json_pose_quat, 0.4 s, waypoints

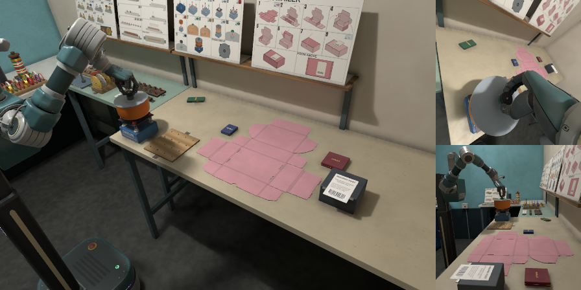R 522 -56 232, 1 1 -100, 66 -75 0, 25, tips 14 26 124, 24 66 125, 7 67 126, -10 43 56, -22 42 51. Base. Camera -202 -1177 834, 60 53 -60, 60 -79 -9
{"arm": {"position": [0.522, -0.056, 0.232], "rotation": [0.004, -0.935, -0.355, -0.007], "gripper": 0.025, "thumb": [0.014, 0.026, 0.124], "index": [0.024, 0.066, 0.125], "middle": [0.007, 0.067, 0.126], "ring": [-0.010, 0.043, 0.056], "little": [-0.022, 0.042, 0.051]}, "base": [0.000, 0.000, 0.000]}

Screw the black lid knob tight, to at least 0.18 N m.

{"arm": {"position": [0.522, -0.056, 0.231], "rotation": [0.001, -0.998, 0.065, -0.003], "gripper": 0.010, "thumb": [0.016, 0.043, 0.120], "index": [0.023, 0.060, 0.124], "middle": [0.006, 0.059, 0.123], "little": [-0.021, 0.042, 0.051]}}
